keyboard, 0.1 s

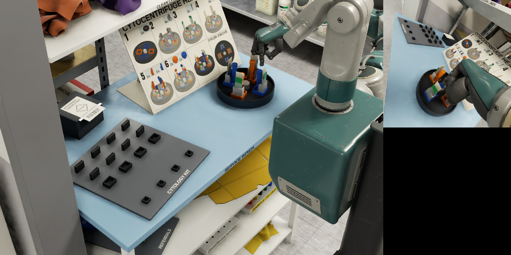R 221 980 1503, -20 97 -14, -96 -22 -18, 0, tips 22 44 81, 17 47 124, 6 43 75, -10 40 66, -23 39 60. Base. Camera 1113, 0 64 77, 100 0 0

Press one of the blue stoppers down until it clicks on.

> f5
